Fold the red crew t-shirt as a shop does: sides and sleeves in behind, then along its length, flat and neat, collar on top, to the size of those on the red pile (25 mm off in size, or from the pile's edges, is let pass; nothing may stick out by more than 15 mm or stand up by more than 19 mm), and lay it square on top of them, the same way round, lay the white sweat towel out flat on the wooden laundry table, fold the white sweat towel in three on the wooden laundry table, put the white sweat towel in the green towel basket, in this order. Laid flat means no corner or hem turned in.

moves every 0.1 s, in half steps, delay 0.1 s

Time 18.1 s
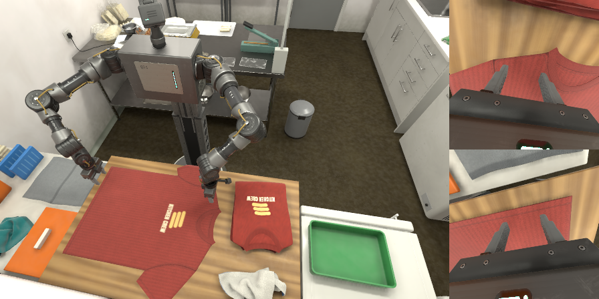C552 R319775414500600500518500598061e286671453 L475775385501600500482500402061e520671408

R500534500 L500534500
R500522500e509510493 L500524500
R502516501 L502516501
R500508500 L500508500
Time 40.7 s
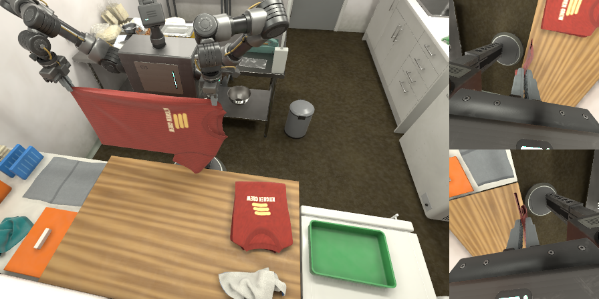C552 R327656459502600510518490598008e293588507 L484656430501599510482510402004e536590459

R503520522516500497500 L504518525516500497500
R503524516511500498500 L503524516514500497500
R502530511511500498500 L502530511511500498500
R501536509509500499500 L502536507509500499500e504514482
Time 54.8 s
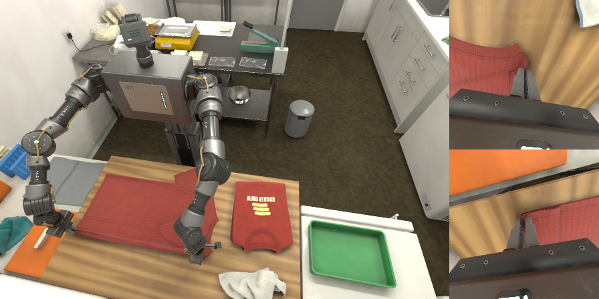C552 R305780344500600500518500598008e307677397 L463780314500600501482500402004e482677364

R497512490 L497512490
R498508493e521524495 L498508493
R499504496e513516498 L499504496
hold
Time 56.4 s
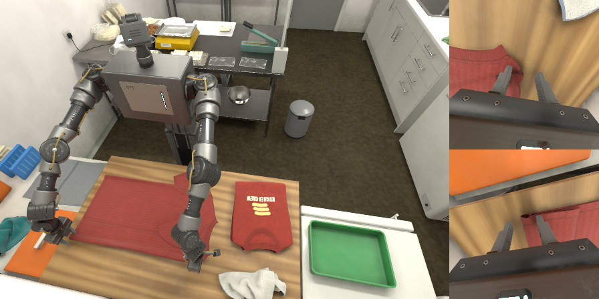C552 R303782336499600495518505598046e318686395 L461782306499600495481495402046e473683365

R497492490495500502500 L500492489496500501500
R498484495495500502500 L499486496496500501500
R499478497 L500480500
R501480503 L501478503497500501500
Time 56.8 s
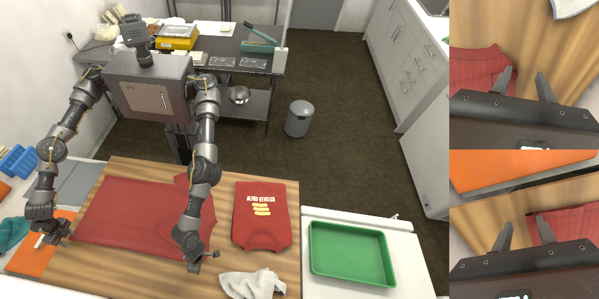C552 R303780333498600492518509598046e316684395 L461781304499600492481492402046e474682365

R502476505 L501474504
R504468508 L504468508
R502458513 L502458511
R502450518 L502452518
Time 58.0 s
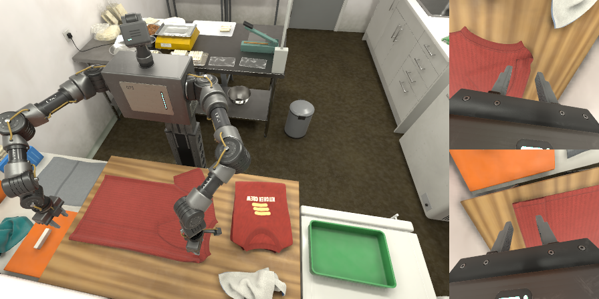C552 R306751347498600492518509598046e290659406 L463752318499600491481491402046e501659366

R511444559504500499500e462456535 L512444560e546456519
R511442564505500498497e466456535 L513444564504500499500
R513444569505500498500e470448536 L515446569504500499500
R514446573505500498500e471448538 L515446571504500499500e542460524
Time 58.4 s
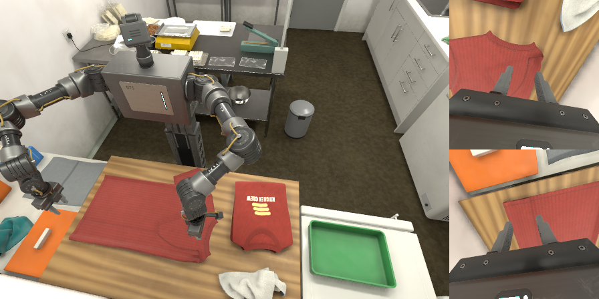C552 R308740360499600494518506598043e282651412 L466740330499600493482493402043e510650369

R514448578e476446538 L513446575506500500500e535448526
R516450580506500500500e478446539 L514448579507500498500e532442529
R514454578506500500500e480454537 L514454578507500498497e530454528
R513460571507500498497e481468534 L514460573e531468526
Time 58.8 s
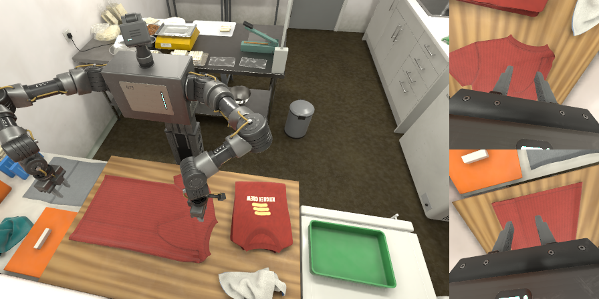C552 R311730375499600496518504598043e276640421 L469730346500600496481496402043e518640375

R512468560e487468531 L512468560504500499500e524470521
R510474548504500499500e493464525 L509476550504500499500e514464520
R507482539e495472519 L507482539504500499500e509472516
R504486529 L504486529e509484512
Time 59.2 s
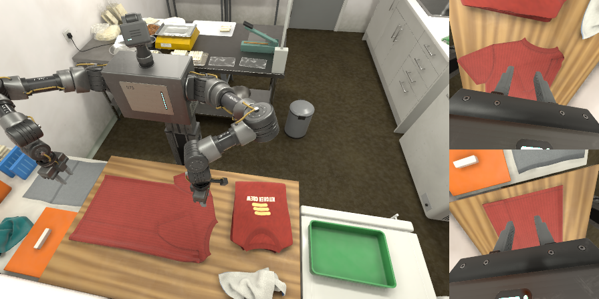C552 R313723386499600499518501598040e274633427 L471724357500600499481499402040e523634380

R503494516503500499500 L503492516
hold
hold
R501500498
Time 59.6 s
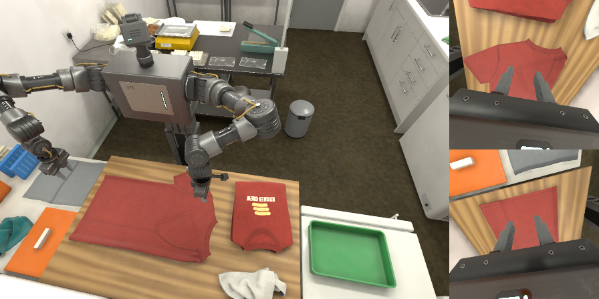C552 R313722389500600500518500598040e273631429 L471722360500600499481499402040e524631381

hold
R501502503 L499504502
R501508504 L497512503502500501500
R501518504501502498500 L494524506
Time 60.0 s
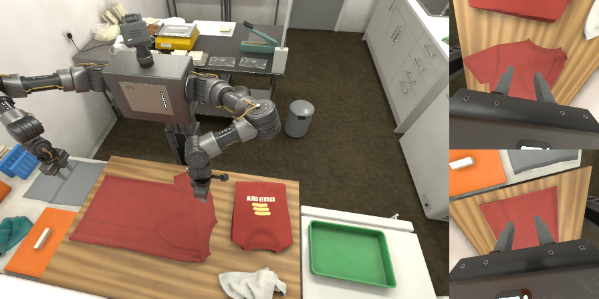C552 R314722389500600500518500598040e273631429 L471723360500600500481500402040e524632381

R501526504 L494536506
R502536507500500500497 L492546510501500498497
R503542510500500500497 L489554513
R503548514500500500500 L487564519
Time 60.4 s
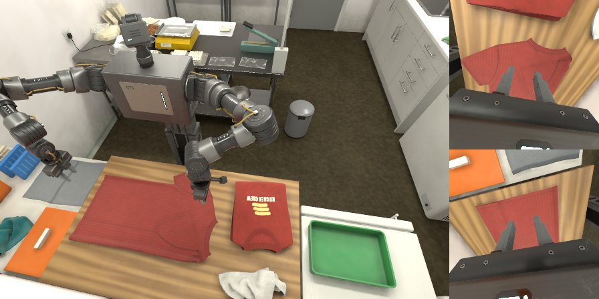C552 R314728390500600500518500598037e272635428 L470730362500600501481501402037e523636379

R503554516 L486570522e486542480
R504558518 L485574529e486544480
R505556517 L485572531e483546481
R505554517500500500497 L484570532499500502497e478548484
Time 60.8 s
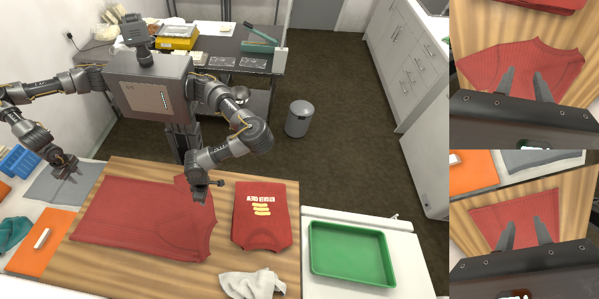C552 R315739393500600500518499598037e272641426 L467744366501600501482501402037e519644375

R504554518500500500497 L484564532
R505550521e498530495 L485558537
R505546521e500528494 L484554539
R505544521e499528496 L486550539
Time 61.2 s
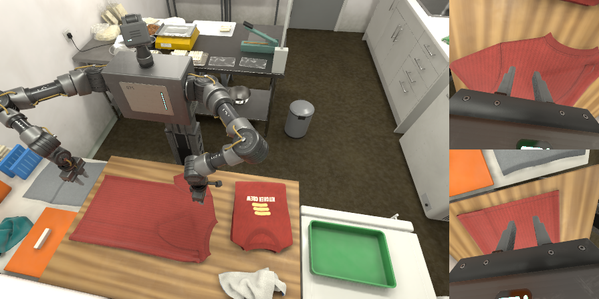C552 R315749397500600501518499598034e271648425 L464757373500600500482500402034e515653371

R504546523e496536501 L483544541
R507540522e492542505 L483536541
R506538524e491548507 L484532545
R505536527e492536505 L484528551
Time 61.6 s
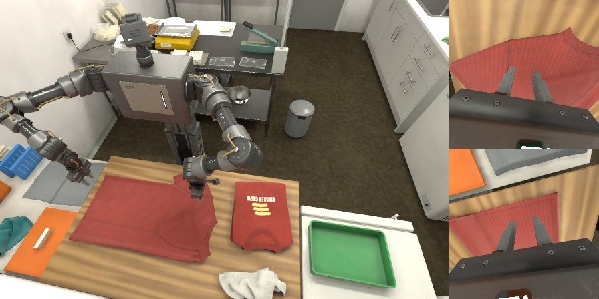C552 R317758401500600501518499598034e271655425 L460766381500600500482500402034e510661369

R506534530e496530505 L483526558
R508530531e499526504 L481522563e474554495
R509530533e498526506 L482520568e467562499
R509530535e498524506 L482520572e455558496
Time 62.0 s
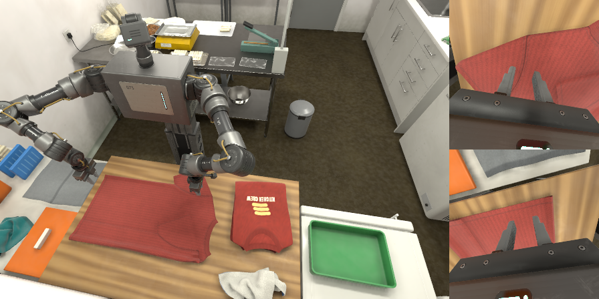C552 R318765407500600500518500598034e270662426 L457771393500600500482500402034e505669367

R509528535 L482518574e439544491
R507526534 L484518575
R506526532 L484516573
R507526528 L486516569
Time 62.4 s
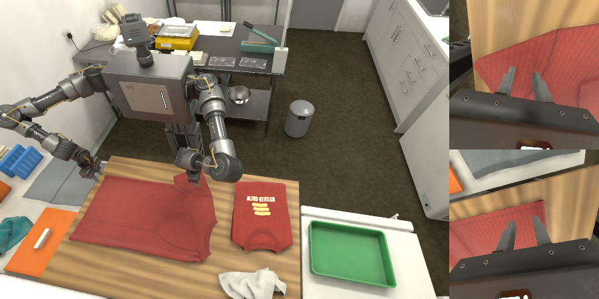C552 R319770414500600500518500598034e270667427 L453775407500600500482500402034e494679366

R506526524 L488514562
R506526519 L490516556
R503524514 L492516550e426532505
R502524511 L493516542e431526509
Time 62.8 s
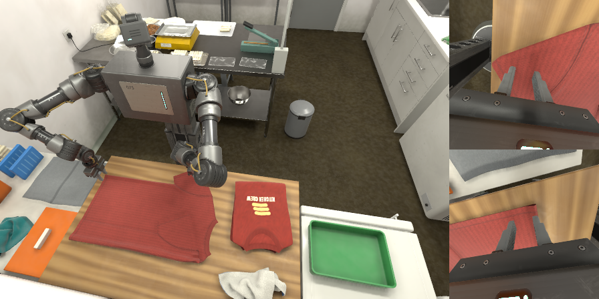C552 R320776418500600501518499598034e270672427 L451778420500600500482500402034e479689367

R502520507 L496512535e443522509
R501518504e498522512 L496510528e458522510
R501514503e495524513 L499510521e471518509
R501510503e496520511 L501508515
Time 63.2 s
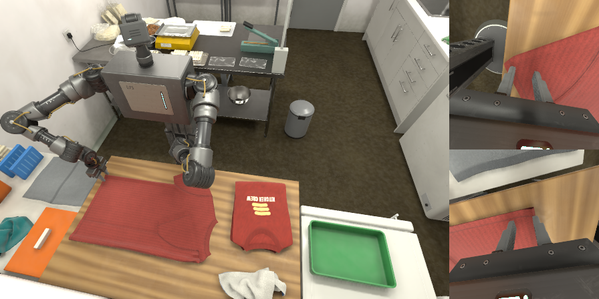C552 R321780420500600501518499598034e270676428 L450780426500600500482500402034e467694368

R502508501 L500506511
L500502506
R500502500
hold
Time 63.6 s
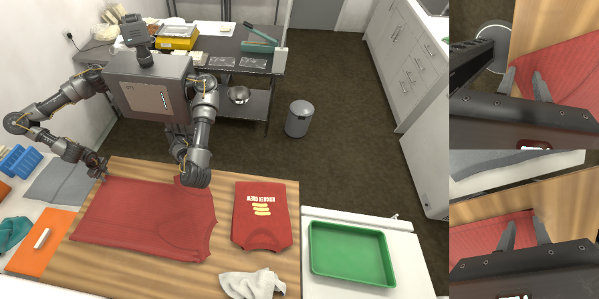C552 R321781420500600501518499598034e269679430 L450781428500600500482500402034e464696370

hold
R500502500 L500504500
R499508497 L500510500
R499514497 L500514500
R499514496 L500516500
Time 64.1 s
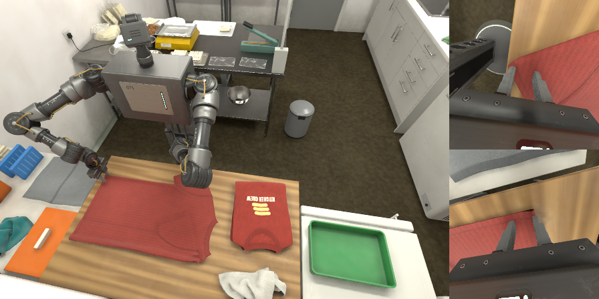C552 R321782420500600501518499598034e269679430 L450782428500600500482500402034e464697370

R501512498 L501512498
R501508498 L501508498
R500506500 L500506500
R500506500 L499506502
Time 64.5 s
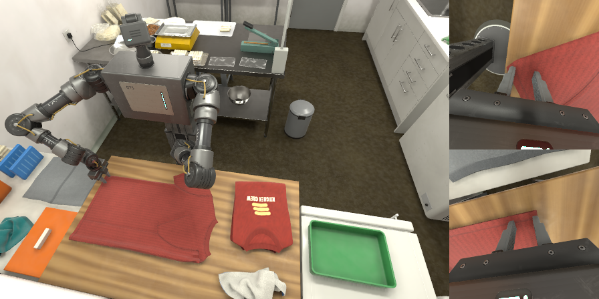C552 R321785419500600501518499598034e270681430 L450785428500600500482500402034e468698370

R500506500 L499504502
R500504500 L500504500
R500504500 L500506500
L500504500
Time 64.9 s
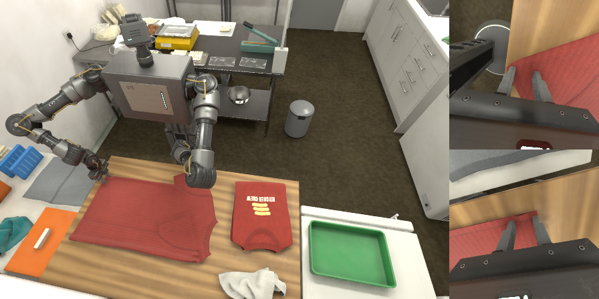C552 R321785419500600500518500598034e270681430 L450785428500600500482500402034e468699371

hold
R500506500
R500504500500500500496 L500504500500500500496
R499504497 L499504497
R499504496500500500492 L499504496500500500491
R499504496 L498504495
